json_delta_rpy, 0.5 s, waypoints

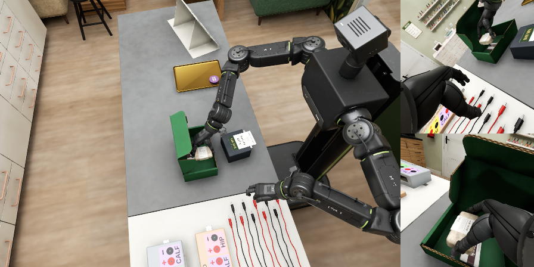R 611 47 118, 1 43 -90, 100 -5 -1, 80, tips 12 -7 104, 21 87 105, 5 84 106, -8 36 47, -18 35 43. L 441 293 171, 8 -3 -100, -94 34 -9, 60, tips 12 -3 104, 20 -76 105, 5 -75 105, -8 -34 56, -18 -33 50. Base. Camera 679 547 1156, -6 -50 -86, -98 20 -4

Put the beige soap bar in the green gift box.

{"right": {"position": {"x": 19.3, "y": 25.0, "z": -6.7}, "rotation": {"roll": 0.3, "pitch": -0.6, "yaw": 2.1}, "grip": 0.80, "thumb": {"thumb_x": 0.1, "thumb_y": 15.2, "thumb_z": 3.1}, "index": {"index_x": -1.8, "index_y": -5.1, "index_z": 1.1}, "middle": {"middle_x": 0.3, "middle_y": -9.5, "middle_z": 0.0}, "ring": {"ring_x": -0.1, "ring_y": -0.7, "ring_z": 0.5}, "little": {"little_x": 0.3, "little_y": 0.0, "little_z": 0.0}}, "left": {"position": {"x": -0.4, "y": -0.5, "z": 0.2}, "grip": 0.75, "thumb": {"thumb_x": 0.0, "thumb_y": 0.1, "thumb_z": 0.0}, "index": {"index_x": -0.1, "index_y": 0.1, "index_z": 0.0}, "middle": {"middle_x": 0.0, "middle_y": 0.1, "middle_z": -0.2}, "ring": {"ring_x": 0.0, "ring_y": -0.1, "ring_z": 0.1}, "little": {"little_x": 0.2, "little_y": 0.0, "little_z": -0.2}}}
